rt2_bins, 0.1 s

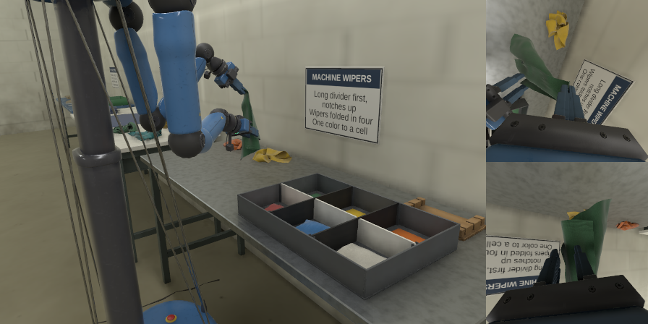R 497 90 205, 84 33 -43, -45 87 -22, 30. L 504 164 374, 72 -1 -69, 69 16 71, 2. Base. Camera -281 -1105 512, 50 82 -29, 85 -53 -5

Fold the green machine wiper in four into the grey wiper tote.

0 128 128 128 128 128 128 174 128 128 128 128 128 128 254 128 128 128
